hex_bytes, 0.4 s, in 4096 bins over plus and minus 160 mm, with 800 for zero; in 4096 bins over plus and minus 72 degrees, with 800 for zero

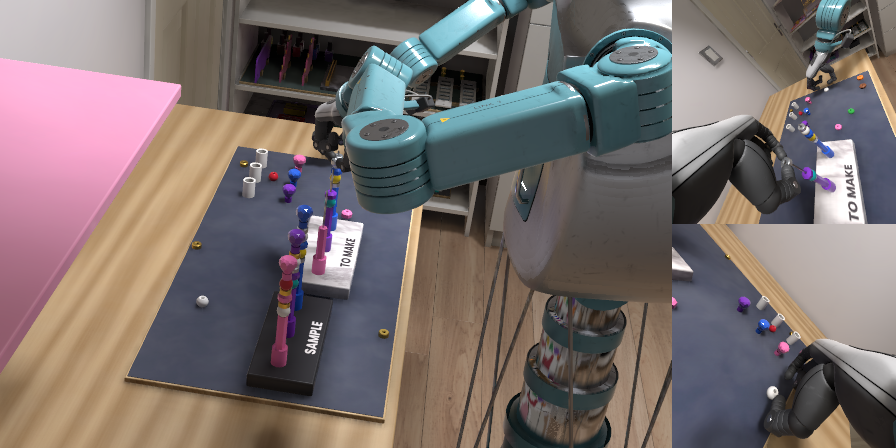R 103 908 1874, -4 100 0, -100 -4 -5, 16, tips 17 25 106, 17 69 107, 6 43 74. L 74 759 1529, -2 100 3, 53 3 -85, 3, tips 18 -33 106, 19 -58 108, 7 -44 64. Base. Camera 939, 5 49 87, 99 -10 0

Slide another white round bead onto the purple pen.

8027FB832800800800D518008008008008008008008008007F97EB81D7FD7FF7F2FFF800800800800800800800800800800800800
